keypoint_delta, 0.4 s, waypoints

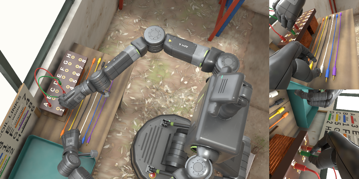R -191 1346 430, -75 61 27, -35 -1 -94, 0, tips 15 37 124, 18 53 126, 7 45 63, -11 43 56, -22 42 51. L -105 1414 269, 17 97 19, 26 14 -96, 9, tips 15 -31 124, 16 -65 126, 7 -44 74, -10 -40 66, -21 -39 59. Base. Camera 1509, 10 94 34, 99 -10 0

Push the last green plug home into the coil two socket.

R500507503502503501502503501t501508498i500492497m500499504r500499504l501499503 L501500500499502497497500505t500500500i500500500m500500500r500500500l500500500 B500500500
